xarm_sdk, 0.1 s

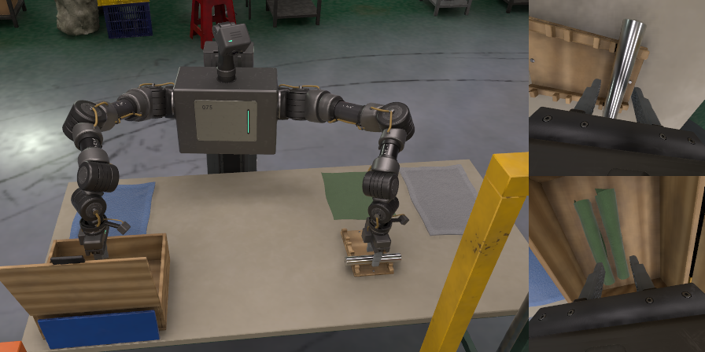R 663 -323 156, 7 1 -100, 99 11 7, 42. L 539 482 55, 0 0 -100, 99 12 0, 52. Base. Camera 1632 122 1259, -78 1 -63, 0 100 1
right.set_servo_cartesian([662.8, -323.3, 156.2, 176.0, -0.1, 96.5])
right.set_gripper_position(322)
left.set_servo_cartesian([538.8, 482.3, 54.5, -179.9, -0.1, 96.8])
left.set_gripper_position(399)
base.move(0.0, 0.0, 0.0)

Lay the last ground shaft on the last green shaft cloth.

right.set_servo_cartesian([662.5, -323.3, 156.5, 176.0, 0.0, 96.5])
left.set_servo_cartesian([539.0, 482.3, 43.3, -179.9, 0.0, 96.7])
